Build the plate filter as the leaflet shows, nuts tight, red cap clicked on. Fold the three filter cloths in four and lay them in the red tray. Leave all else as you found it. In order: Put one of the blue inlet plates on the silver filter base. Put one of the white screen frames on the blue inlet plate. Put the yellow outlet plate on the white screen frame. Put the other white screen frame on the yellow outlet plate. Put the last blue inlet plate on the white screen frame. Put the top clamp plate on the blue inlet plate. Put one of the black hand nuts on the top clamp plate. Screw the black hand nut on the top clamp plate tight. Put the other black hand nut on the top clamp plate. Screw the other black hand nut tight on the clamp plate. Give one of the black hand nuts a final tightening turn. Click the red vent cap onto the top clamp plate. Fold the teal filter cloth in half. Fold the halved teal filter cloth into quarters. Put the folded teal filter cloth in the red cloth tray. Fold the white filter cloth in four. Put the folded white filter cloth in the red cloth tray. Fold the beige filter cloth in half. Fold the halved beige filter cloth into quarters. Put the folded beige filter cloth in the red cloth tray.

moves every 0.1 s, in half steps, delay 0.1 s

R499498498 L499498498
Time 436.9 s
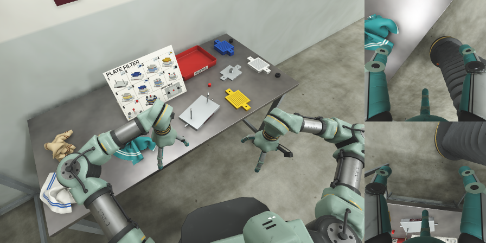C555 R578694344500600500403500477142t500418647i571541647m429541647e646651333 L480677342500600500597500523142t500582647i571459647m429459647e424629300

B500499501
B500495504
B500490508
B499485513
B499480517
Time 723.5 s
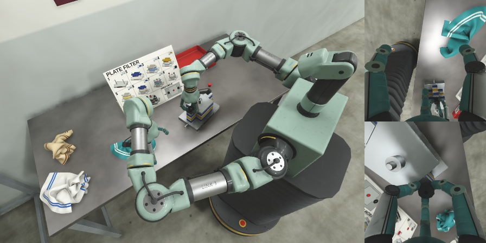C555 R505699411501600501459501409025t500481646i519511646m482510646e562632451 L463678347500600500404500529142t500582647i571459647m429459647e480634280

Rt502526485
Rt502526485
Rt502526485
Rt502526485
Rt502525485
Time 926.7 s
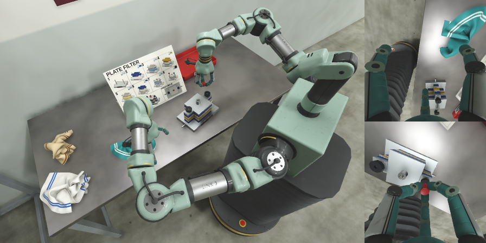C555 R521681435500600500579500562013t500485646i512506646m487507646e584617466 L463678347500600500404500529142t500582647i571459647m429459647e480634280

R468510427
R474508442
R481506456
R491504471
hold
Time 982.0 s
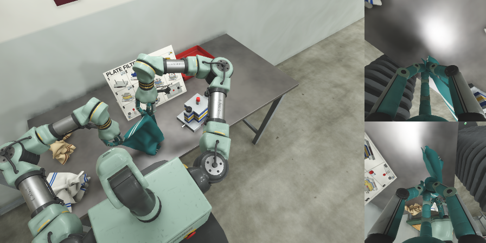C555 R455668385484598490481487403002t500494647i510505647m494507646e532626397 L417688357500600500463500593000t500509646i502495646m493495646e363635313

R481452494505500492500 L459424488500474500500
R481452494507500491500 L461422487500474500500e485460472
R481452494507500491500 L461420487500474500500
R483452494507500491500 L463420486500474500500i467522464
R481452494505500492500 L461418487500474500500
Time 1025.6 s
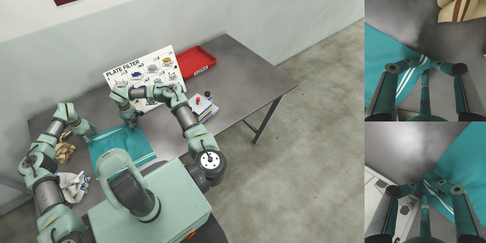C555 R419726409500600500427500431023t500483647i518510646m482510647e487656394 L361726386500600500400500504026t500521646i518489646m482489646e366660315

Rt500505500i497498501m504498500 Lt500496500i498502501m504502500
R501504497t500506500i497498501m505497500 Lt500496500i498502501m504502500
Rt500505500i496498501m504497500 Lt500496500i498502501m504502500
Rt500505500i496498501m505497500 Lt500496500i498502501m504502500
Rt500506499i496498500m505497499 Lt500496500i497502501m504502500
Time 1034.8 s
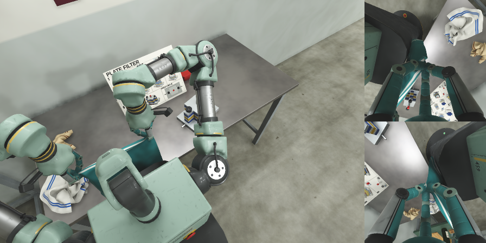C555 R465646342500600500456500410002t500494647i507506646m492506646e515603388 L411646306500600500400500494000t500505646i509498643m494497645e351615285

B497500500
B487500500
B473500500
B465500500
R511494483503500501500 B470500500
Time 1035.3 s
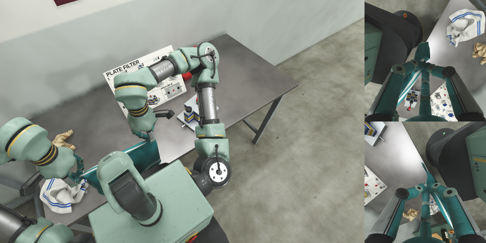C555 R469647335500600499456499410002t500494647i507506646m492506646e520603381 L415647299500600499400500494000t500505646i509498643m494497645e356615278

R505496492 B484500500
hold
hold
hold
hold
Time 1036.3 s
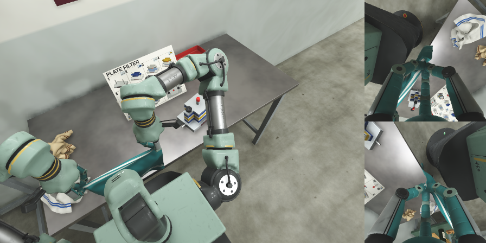C555 R472646330500600500456500410002t500494647i507506646m492506646e522603377 L418646295500600500400500494000t500505646i509498643m494497645e358615274

hold
hold
hold
hold
hold
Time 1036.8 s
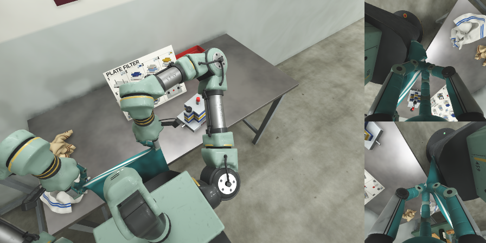C555 R472646331500600500455500410002t500494647i507506646m492506646e522603377 L418646295500600500400500494000t500505646i509498643m494497645e358615274

hold
hold
hold
hold
hold
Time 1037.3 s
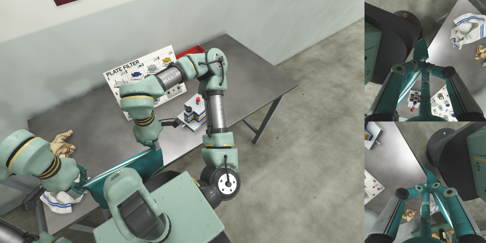C555 R472646331500600500455500410002t500494647i507506646m492506646e522603377 L417646295500600500400500494000t500505646i509498643m494497645e358615274

hold
hold
hold
hold
hold
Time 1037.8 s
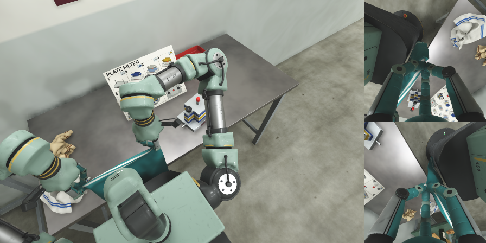C555 R472646331500600500455500410002t500494647i507506646m492506646e522603377 L418646295500600500400500494000t500505646i509498643m494497645e358615274

hold
hold
hold
hold
hold
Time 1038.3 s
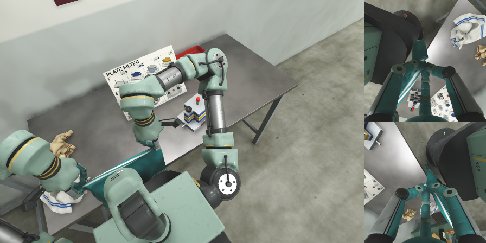C555 R472646331500600500455500410002t500494647i507506646m492506646e522603377 L418646295500600500400500494000t500505646i509498643m494497645e358615274

hold
hold
hold
hold
hold
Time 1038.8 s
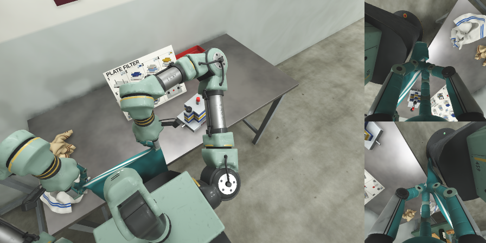C555 R472646331500600500455500410002t500494647i507506646m492506646e522603377 L418646295500600500400500494000t500505646i509498643m494497645e358615274

hold
hold
hold
hold
hold
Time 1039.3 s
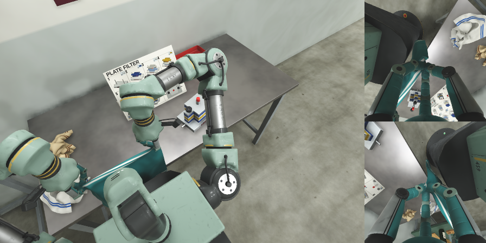C555 R472646331500600500455500410002t500494647i507506646m492506646e522603377 L418646295500600500400500494000t500505646i509498643m494497645e358615274

hold
hold
hold
hold
hold
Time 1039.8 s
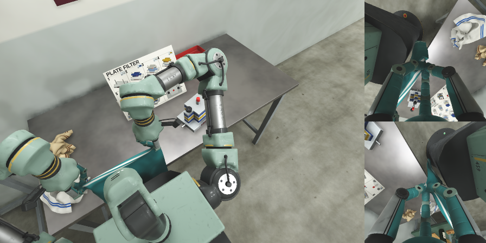C555 R472646331500600500455500410002t500494647i507506646m492506646e522603377 L418646295500600500400500494000t500505646i509498643m494497645e358615274

hold
hold
hold
hold
hold
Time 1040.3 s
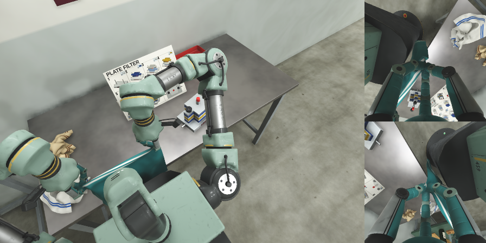C555 R472646331500600500455500410002t500494647i507506646m492506646e522603377 L418646295500600500400500494000t500505646i509498643m494497645e358615274

hold
hold
hold
hold
hold
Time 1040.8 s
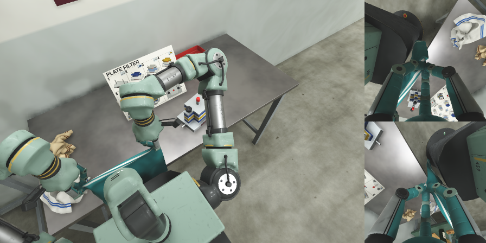C555 R472646331500600500455500410002t500494647i507506646m492506646e522603377 L418646295500600500400500494000t500505646i509498643m494497645e358615274

hold
hold
hold
hold
hold
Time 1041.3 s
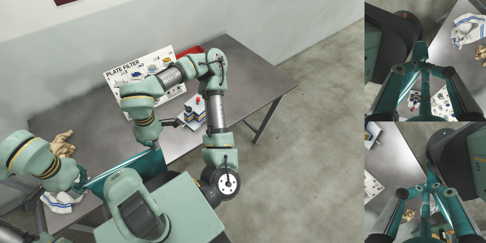C555 R472646331500600500455500410002t500494647i507506646m492506646e522603377 L418646295500600500400500494000t500505646i509498643m494497645e358615274

hold
R502508499 L502508499
R502520499 L501520497
R502536499 L502536499
R502548499 L502548499
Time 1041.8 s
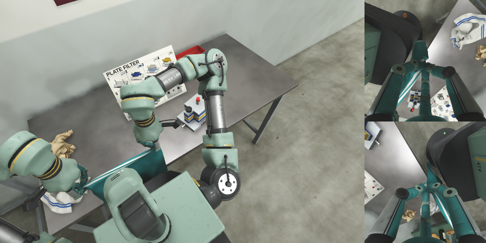C555 R472648331500600500456500410002t500494647i507506646m492506646e522603378 L418648295500600500400500494000t500505646i509498643m494497645e358616275

R501558497 L502558499
R502564499500502500500 L502564499
R500568500 L500568500
R499568503 L497568503
R492568514 L490568514
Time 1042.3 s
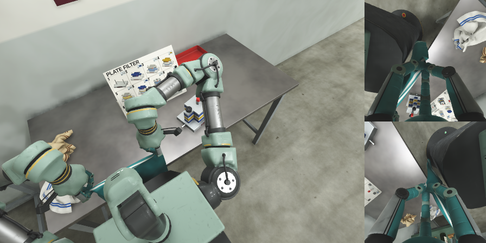C555 R472661332500600500455500411002t500494647i507506646m492506646e519612382 L417662296500600500400500494000t500505646i509498643m494497645e355627277

R485566523 L483564523
R479554534 L479554534
R475540542 L474540540
R471526547 L471526547
R467516553 L467516553
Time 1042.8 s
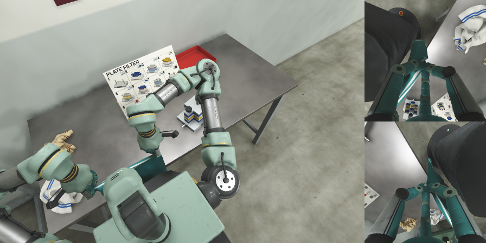C555 R468672338500600499455500411002t500494647i507506646m492506646e519620385 L413672302500600499400500494000t500505646i509498643m494497645e353634275

R462512557 L462510557
R460508562 L460508562
R460508564 L458508563
R458508565 L458508565
R460510564 L460510562
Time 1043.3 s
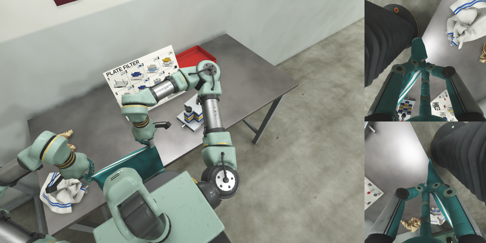C555 R460674350500600499455500411002t500494647i507506646m492506646e520621385 L405674315500600499400500494000t500505646i509498643m494497645e352634273

R461512562 L461510560
R463514559 L461514560
R463516559 L462516557
R463518559 L462518557
R463518559 L462518557
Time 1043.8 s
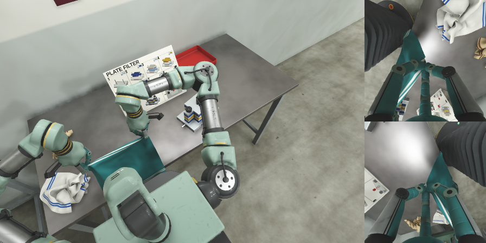C555 R452677361500600499455500411002t500494647i507506646m492506646e518622386 L398677325500600499400500494000t500505646i509498643m494497645e352634275

R464520557 L463520559
R464522557 L463522559
R464524557 L464524557
R464524557 L463524555
R464524557 L466524556
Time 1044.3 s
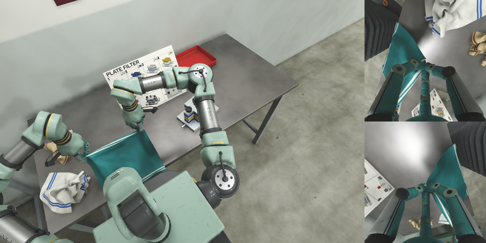C555 R444682374500600499455500411002t500494647i507506646m492506646e513625386 L389682338500600499400500494000t500505646i509498643m494497645e354636279

R466526556 L466526556
R466528556 L465528554
R467530553 L465530554
R467532553 L466532551
R466534551 L466534551
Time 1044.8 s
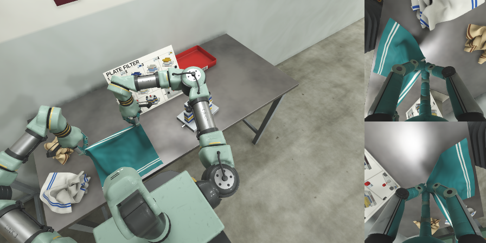C555 R437688385500600499455500411002t500494647i507506646m492506646e507629386 L382688349500600499400500494000t500505646i509498643m494497645e357638284

R468536551 L468534551
R468536551 L466536551
R468538551 L468538551
R468538551 L468538551
R468538551 L468538551
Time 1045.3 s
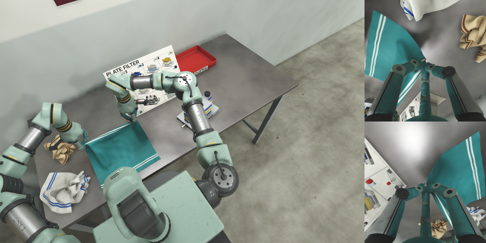C555 R430696395500600499455499411002t500494647i507507646m492506646e500634385 L376696360500600499400500494000t500505646i509498643m494497645e360642291

R470536550 L467536549
R470532546 L470532546
R474528540 L474526540
R482520531 L482520531
R487514522 L487514522
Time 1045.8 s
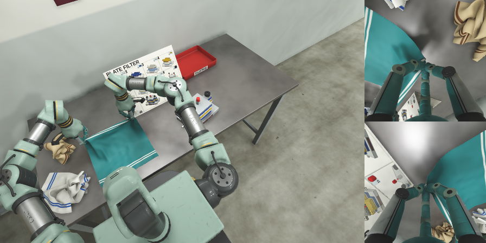C555 R424703404500600499455499411002t500494647i507507646m492506646e491639382 L370703369500600499400500494000t500505646i509498643m494497645e365645298

R494508513 L492508512
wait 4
L503498497
hold
hold
hold
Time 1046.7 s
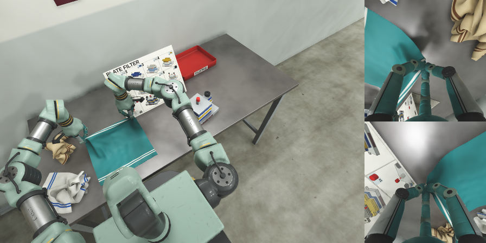C555 R423704406500600500455500411002t500494647i507507646m492506646e489640382 L368704371500600500400500494000t500505646i509498643m494497645e367646300

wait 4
R505494492 L504494494
R508490486 L507490489
R513486478 L510484481
R518482469 L513480473
R522480462 L520480467
R527480458 L523480464
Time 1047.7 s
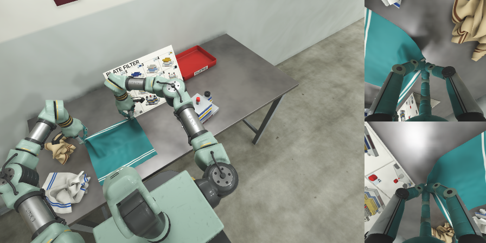C555 R424702403500600500455500411002t500494647i507507646m492506646e493638383 L370702368500600500400500494000t500505646i509498643m494497645e364645297

R528482455 L524482461
R530484454500498500500 L526484460
R530488454 L527486458
R532490454 L530490454
R531494452500500500500 L531492452
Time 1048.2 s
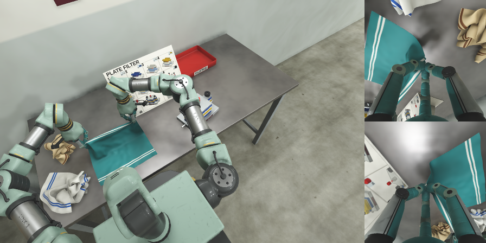C555 R430699395500600500455500411002t500494647i507507646m492506646e500636385 L374700361500600500400500494000t500505646i509498643m494497645e360644291

R531494452 L531494452
R531496452 L531494452e484512474
R532496454 L532496454
R530502456 L530502454
R529506457 L529508457
